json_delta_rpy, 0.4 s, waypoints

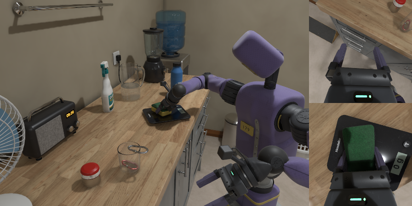R 250 -438 952, 16 -63 -76, -97 -24 0, 59. L 449 197 1035, 79 -30 -54, -36 -93 0, 68. Camera 743 546 1475, -38 -83 -40, -91 42 -1

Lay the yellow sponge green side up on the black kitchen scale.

{"right": {"position": {"x": -0.3, "y": 0.3, "z": -7.2}, "rotation": {"roll": 0.2, "pitch": 0.0, "yaw": 0.0}, "grip": 1.00}, "left": {"position": {"x": 0.1, "y": 0.0, "z": 0.0}, "rotation": {"roll": -0.1, "pitch": 0.0, "yaw": 0.0}}}
